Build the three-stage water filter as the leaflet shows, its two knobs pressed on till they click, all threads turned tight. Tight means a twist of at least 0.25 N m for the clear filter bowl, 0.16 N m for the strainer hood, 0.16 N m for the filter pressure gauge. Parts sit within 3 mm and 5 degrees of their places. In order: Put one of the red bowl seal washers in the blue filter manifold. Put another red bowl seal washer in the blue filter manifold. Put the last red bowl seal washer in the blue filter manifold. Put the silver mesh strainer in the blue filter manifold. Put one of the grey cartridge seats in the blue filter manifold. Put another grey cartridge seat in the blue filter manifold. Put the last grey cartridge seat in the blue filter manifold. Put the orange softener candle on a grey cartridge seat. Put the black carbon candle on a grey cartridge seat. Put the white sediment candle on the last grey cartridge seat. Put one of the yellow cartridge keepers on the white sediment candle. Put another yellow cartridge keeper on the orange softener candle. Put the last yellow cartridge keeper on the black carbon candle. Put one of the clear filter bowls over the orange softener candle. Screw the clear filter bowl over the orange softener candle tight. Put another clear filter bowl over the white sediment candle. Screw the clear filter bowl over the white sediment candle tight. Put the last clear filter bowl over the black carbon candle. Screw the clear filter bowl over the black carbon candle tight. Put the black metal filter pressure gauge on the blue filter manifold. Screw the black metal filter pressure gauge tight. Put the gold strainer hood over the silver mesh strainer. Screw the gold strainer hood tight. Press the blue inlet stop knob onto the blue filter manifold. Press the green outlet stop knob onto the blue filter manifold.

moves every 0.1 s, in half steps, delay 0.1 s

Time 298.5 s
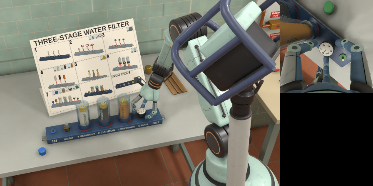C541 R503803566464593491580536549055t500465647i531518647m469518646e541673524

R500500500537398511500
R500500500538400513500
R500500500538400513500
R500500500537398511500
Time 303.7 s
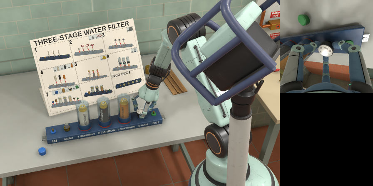C541 R503804566471596494574518435038t500473646i522513644m474512646e539673523

R497504497466602492500
R497504499466602492500
R497506499470596493500
R497506497482560496500i489497497m511492495
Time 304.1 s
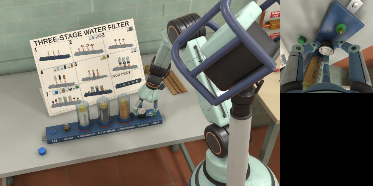C541 R503804566471595493509496400039t500475646i524514645m475514647e539673523

R497504497491522499500
hold
hold
R499504498497498505500t500505499i491498498m508494497
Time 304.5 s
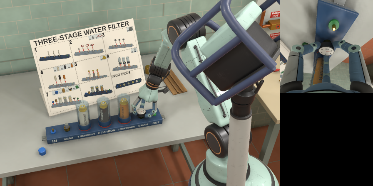C541 R503804566471595493499493400039t500474646i524514645m475514647e539673523

R499502498497498509500t500502500i497499500m503498499
R499502498497496509500t500499500i501500500m499500500
R499500496501486510500t500497500i503502500m497502500
R499498496514454510500t500495500i504503500m496503500
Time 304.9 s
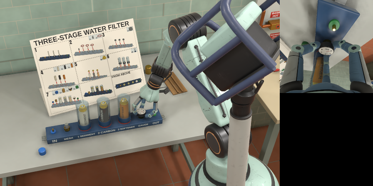C541 R503804566466594492504493400043t500472646i526514646m473515647e540673524

R499496498527420512500t500493500i506504501m495503500
R500498500534404512500t500493500m497502500
R501500502535402511500t500496500i502501500
R500500500537404511500
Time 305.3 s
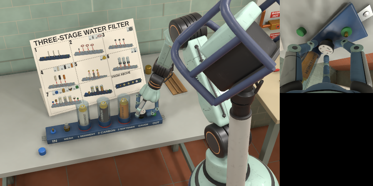C541 R503803565464593491564517425054t500464646i530518646m469518647e541673525

R500500500537404511500i501500500
R500500500535402511500
R500500500535402511500
R500500500535402511500
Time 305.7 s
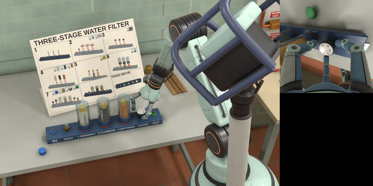C541 R503803565464593491593535493055t500464646i530518646m469518647e541673524

R500500500537402511500
R500500500537402511500
R500500500535404511500
R500502500535404511500
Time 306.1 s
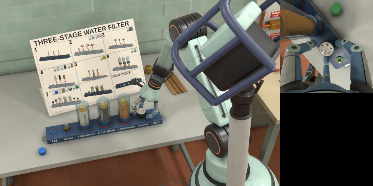C541 R503803565464593491568533566055t500464646i530518646m469518647e541673524

R501502502537402511500
R500502500537402511500
R500502500535404511500
R501502502535402511500
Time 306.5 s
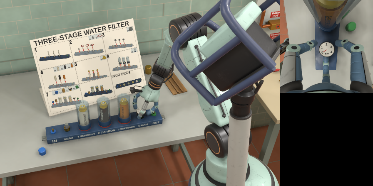C541 R503804565464593491502510599054t500464646i530518646m470517647e541673525

R500502500533410510500
R500502500521444506500
hold
hold
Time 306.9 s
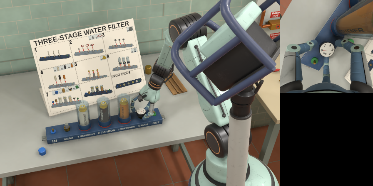C541 R503804566464593491459494591055t500464646i530518646m470518647e541673525

R500500500500500500500
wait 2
R498498501502500493500t500504500i496498500m505497499
R498498501504502486500
R497500499505502490500t500504500i496498500
